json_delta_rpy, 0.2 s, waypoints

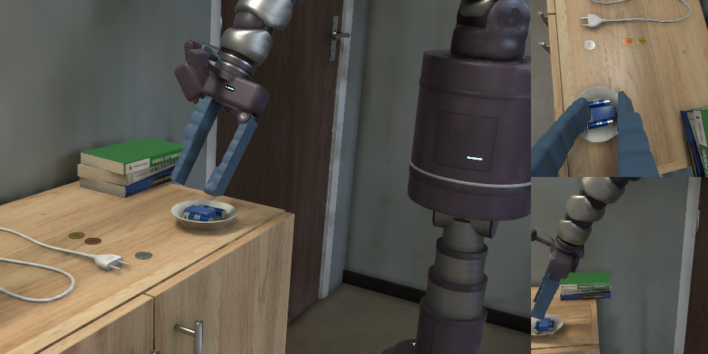R 731 -314 877, 45 -18 -88, 0 -98 20, 50. Camera 1605 308 1200, -84 -45 -28, -49 87 5

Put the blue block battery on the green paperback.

{"arm": {"position": {"x": -0.2, "y": 0.4, "z": -1.1}}}
